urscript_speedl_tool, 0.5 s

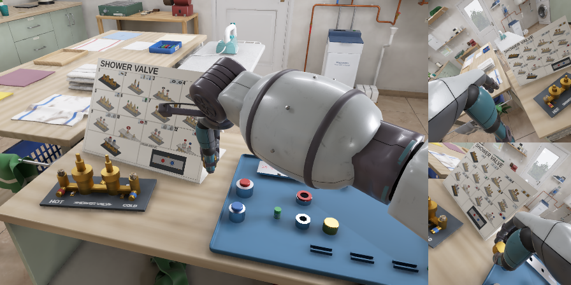R -14 421 624, -1 100 0, -1 0 100, 21, tips 21 37 153, 34 79 155, 8 78 154. L -563 233 646, 0 100 0, -22 0 -98, 119, tips 21 14 152, 30 -130 154, 6 -130 154. Camera 547, 0 51 86, 100 1 0

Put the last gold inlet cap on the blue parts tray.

speedl(in_tool([-0.236, -0.026, 0.030, 0.00, 0.00, 0.42]), a=5) # right
rq_move(241) # right
set_thumb([0.000, 0.000, 0.000]) # right
set_index([0.000, 0.000, 0.000]) # right
set_middle([0.000, 0.000, 0.000]) # right
speedl(in_tool([0.000, 0.000, 0.000, 0.00, 0.00, 0.00]), a=5) # left
rq_move(0) # left
set_thumb([0.000, 0.000, 0.000]) # left
set_index([0.000, 0.000, 0.000]) # left
set_middle([0.000, 0.000, 0.000]) # left
